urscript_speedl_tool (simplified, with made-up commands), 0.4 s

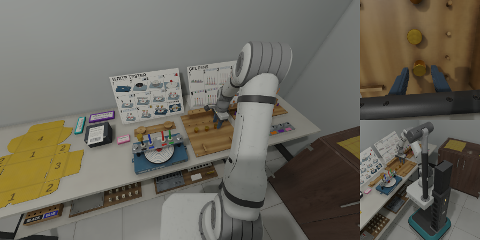R 228 649 565, 0 100 0, -27 0 96, 42. Base. Camera 1544, 0 74 68, 100 0 0

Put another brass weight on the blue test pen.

speedl(in_tool([-0.001, 0.001, 0.031, 0.00, 0.00, 0.00]), a=5)
rq_move(157)
set_base([0.000, 0.000, 0.000])
